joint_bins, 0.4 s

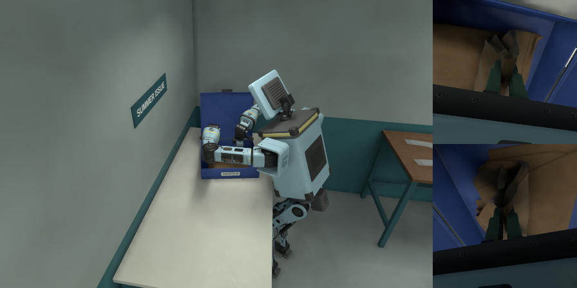R joints 118 8 -102 105 -99 89 -123, 425 -4 130, 20 -18 -96, -62 73 -27, 8. L joints 109 30 -91 90 -98 71 98, 575 100 131, 19 -20 -96, 58 -77 28, 13. Torso joints 438. Base. Camera -494 1428 1292, 51 -66 -55, -79 -62 1

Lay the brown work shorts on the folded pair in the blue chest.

122 118 124 125 123 126 137 13 122 138 125 140 123 124 130 19 128 128 128 128
